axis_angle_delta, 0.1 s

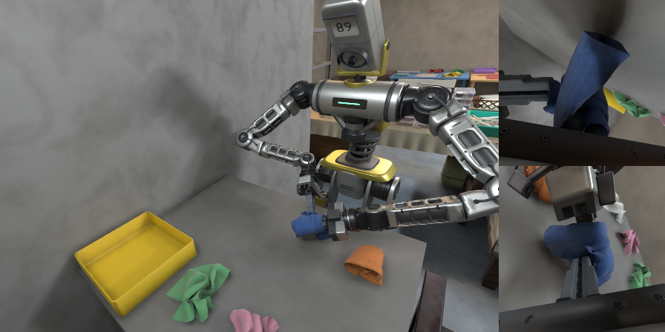R 329 -6 88, 69 49 -53, 64 -5 77, 4. L 378 11 78, 36 -87 -34, 82 47 -32, 4. Base. Camera 943 330 637, -63 -63 -45, -68 73 -8

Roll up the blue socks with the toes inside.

right position: -0.2 0.4 -1.1; rotation: -0.67 0.59 0.45 1.1; gripper: 0.4
left position: 0.0 0.0 0.0; rotation: 0.37 -0.86 -0.35 10.0; gripper: 0.0
base: 0.0 0.0 0.0
